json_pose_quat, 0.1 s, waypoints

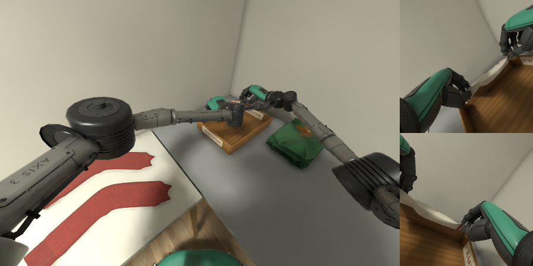R 766 -226 121, 49 36 -79, 69 39 61, 0, tips 17 44 122, 22 58 126, 4 56 125, -12 52 122, -27 54 110. L 663 -83 117, 47 6 -88, -84 -27 -47, 0, tips 18 -46 121, 22 -60 126, 4 -56 125, -12 -53 121, -28 -54 110. Base. Head 0 36. Camera 149 0 484, 72 0 -70, 0 -100 0
{"right": {"position": [0.766, -0.226, 0.121], "rotation": [0.133, 0.465, 0.824, 0.296], "gripper": 0.000, "thumb": [0.017, 0.044, 0.122], "index": [0.022, 0.058, 0.126], "middle": [0.004, 0.056, 0.125], "ring": [-0.012, 0.052, 0.122], "little": [-0.027, 0.054, 0.110]}, "left": {"position": [0.663, -0.083, 0.117], "rotation": [0.169, -0.778, 0.579, -0.174], "gripper": 0.000, "thumb": [0.018, -0.046, 0.121], "index": [0.022, -0.060, 0.126], "middle": [0.004, -0.056, 0.125], "ring": [-0.012, -0.053, 0.121], "little": [-0.028, -0.054, 0.110]}, "base": [0.000, 0.000, 0.000], "head": [-0.001, 0.630]}

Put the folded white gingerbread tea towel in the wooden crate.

{"right": {"position": [0.741, -0.248, 0.101], "rotation": [0.102, 0.446, 0.849, 0.262], "thumb": [0.017, 0.059, 0.115], "index": [0.020, 0.045, 0.121], "middle": [0.004, 0.052, 0.123], "little": [-0.027, 0.053, 0.110]}, "left": {"position": [0.635, -0.109, 0.098], "rotation": [0.152, -0.795, 0.566, -0.155], "thumb": [0.018, -0.060, 0.115], "index": [0.021, -0.047, 0.121], "middle": [0.004, -0.052, 0.123], "ring": [-0.012, -0.054, 0.121]}, "base": [0.000, 0.000, 0.001], "head": [-0.005, 0.631]}
